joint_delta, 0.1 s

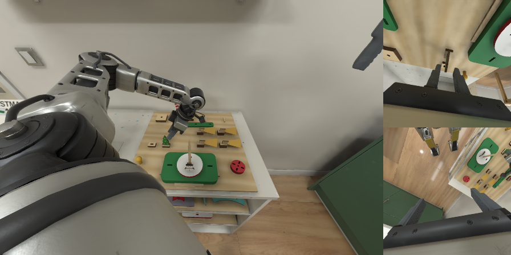R joints 147 14 -105 83 -36 98 -114, 341 -21 462, 0 0 -100, 0 100 0, 110. L joints 97 70 -118 109 -98 101 -6, 311 420 93, -38 37 -85, -71 -70 1, 30. Torso joints 437. Base. Head 46 42. Camera 98 60 497, 52 54 -67, 72 -69 0

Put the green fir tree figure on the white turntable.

R500499500500500500500500 L491504496500491490500500 B500500500 E500500
